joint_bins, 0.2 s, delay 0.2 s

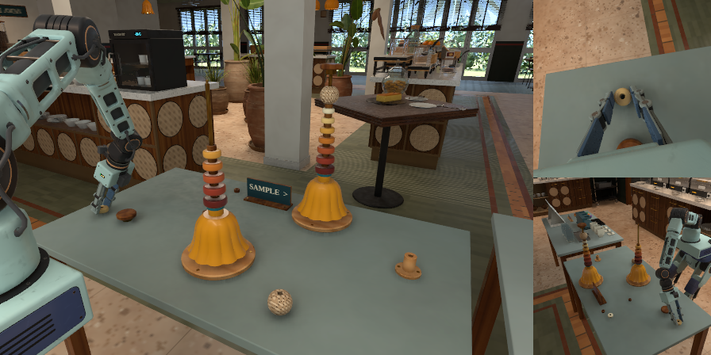R joints -29 62 4 80 49 35 -106, 504 449 31, -7 52 -85, 99 12 0, 36. Torso joints 332. Base. Camera -106 -493 524, 81 44 -38, 48 -88 0

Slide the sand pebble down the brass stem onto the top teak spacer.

131 105 124 144 125 138 130 50 128 128 128 128
